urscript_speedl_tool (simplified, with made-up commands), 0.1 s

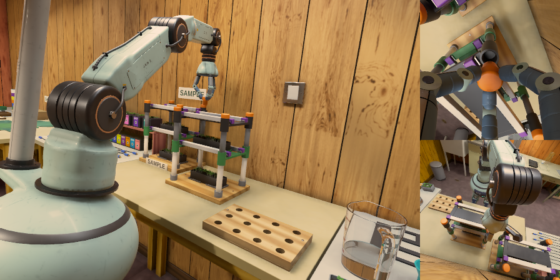R -17 34 1167, -1 100 0, 99 0 -15, 23, tips 0 -19 145, 17 10 145, -18 10 145. Base. Camera 401, 1 19 98, 100 -8 0

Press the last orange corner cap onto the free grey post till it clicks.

speedl(in_tool([0.005, -0.005, 0.018, 0.00, 0.00, 0.00]), a=5)
rq_move(240)
set_thumb([0.000, -0.030, 0.020])
set_index([0.030, 0.020, 0.030])
set_middle([-0.030, 0.020, 0.040])
set_base([0.000, 0.000, 0.00])
